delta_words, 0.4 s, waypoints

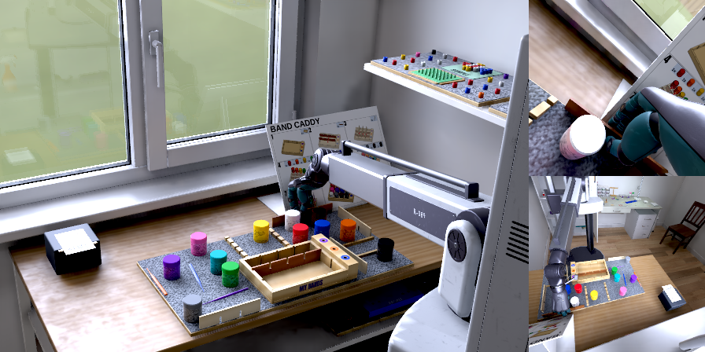R 124 954 1849, 0 100 0, -50 0 87, 13, tips 15 33 121, 23 62 122, 7 62 122, -9 31 78, -18 32 70. Base. Camera 1000, 1 41 91, 100 -3 0

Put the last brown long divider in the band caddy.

R left 1 down 6 close 10t500506501i500497500m500492501r500500499l500500500 B500500500
